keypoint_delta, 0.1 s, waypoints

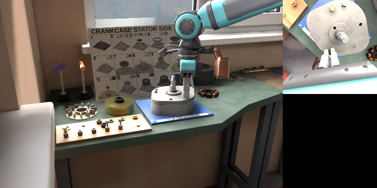R 150 316 820, 0 100 -1, 16 1 99, 9. Base. Camera 396, 0 36 93, 100 1 0

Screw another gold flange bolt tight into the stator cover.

R501500501500499508499499491 B501500500
